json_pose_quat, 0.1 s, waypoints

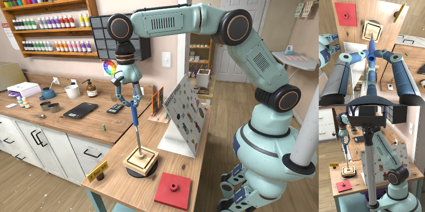R 523 293 341, -1 0 -100, 92 -38 -1, 14, tips 0 -16 146, 13 7 146, -13 7 146. Base. Camera 239 721 603, 33 -81 -49, -93 -35 -5
{"arm": {"position": [0.523, 0.293, 0.341], "rotation": [0.004, -0.832, -0.555, 0.003], "gripper": 0.014, "thumb": [0.000, -0.016, 0.146], "index": [0.013, 0.007, 0.146], "middle": [-0.013, 0.007, 0.146]}, "base": [0.000, 0.000, 0.000]}

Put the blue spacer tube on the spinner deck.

{"arm": {"position": [0.523, 0.293, 0.337], "rotation": [-0.001, -0.835, -0.550, 0.000], "gripper": 0.000, "thumb": [0.000, 0.000, 0.138], "index": [-0.005, -0.006, 0.134], "middle": [0.005, -0.006, 0.134]}}
